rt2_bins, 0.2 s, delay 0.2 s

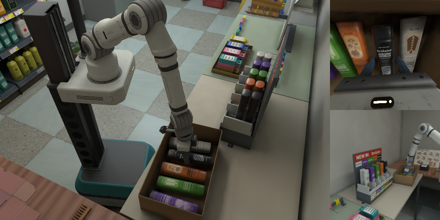R 481 -307 46, 17 -2 -99, 12 99 0, 60. Base. Camera 456 -936 937, -8 70 -71, 99 11 -1

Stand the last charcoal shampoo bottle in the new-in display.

0 127 128 123 128 128 126 116 128 128 128
